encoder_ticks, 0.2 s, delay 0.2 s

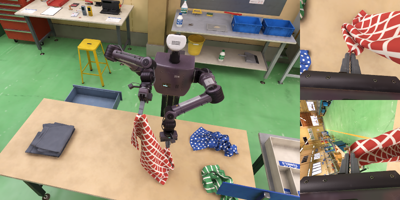R joints 146 36 -106 108 -72 -13 72, 589 -123 1399, 90 0 -44, -44 0 -90, 3. L joints 111 12 -118 92 -67 12 7, 518 42 1012, 13 4 -99, 32 -95 0, 3. Torso joints 793. Base. Camera 1267 52 2217, -68 -13 -72, -19 98 1
3704,2454,842,3279,1228,1899,2862,3,3316,2185,701,3089,1291,2185,2129,3,793,0,0,2048

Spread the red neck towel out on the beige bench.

3707,2589,826,3372,1232,1892,2816,6,3414,2251,683,3207,1309,2166,2004,4,793,0,0,2048
